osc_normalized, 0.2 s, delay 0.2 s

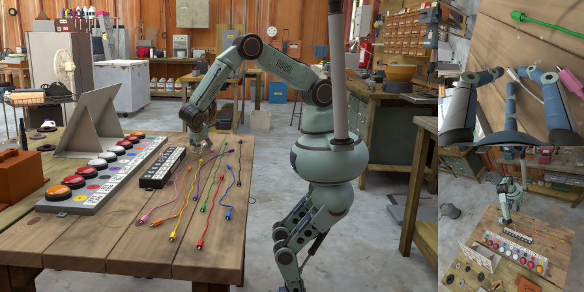R 462 32 25, -9 -76 -64, 8 64 -77, 28, tips 0 -22 146, 19 11 147, -20 11 147. Base. Camera 238 1642 464, 9 -96 -27, -99 -10 1

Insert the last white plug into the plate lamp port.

[-0.002, -0.001, -0.006, 0.000, 0.000, 0.000, 0.60, 0.000, 0.000, 0.000, 0.000, 0.000, 0.000, 0.000, 0.000, 0.000, 0.000, 0.000, 0.000]
